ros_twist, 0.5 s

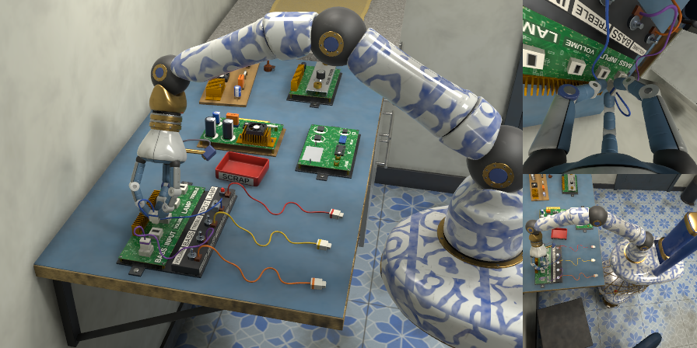R 654 66 70, -1 52 -86, 0 86 52, 14, tips 0 -14 146, 14 7 147, -14 7 147. Base. Camera 234 990 830, 19 -80 -56, -97 -23 1

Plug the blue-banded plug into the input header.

twist: {linear: {x: 0.000, y: 0.000, z: -0.022}, angular: {x: 0.02, y: -0.02, z: 0.01}}
gripper: {position: 0.013}
thumb: {thumb_x: 0.000, thumb_y: 0.000, thumb_z: 0.000}
index: {index_x: -0.004, index_y: -0.002, index_z: -0.002}
middle: {middle_x: 0.006, middle_y: 0.000, middle_z: -0.005}
cmd_vel: {linear: {x: 0.000, y: 0.000}, angular: {z: 0.000}}
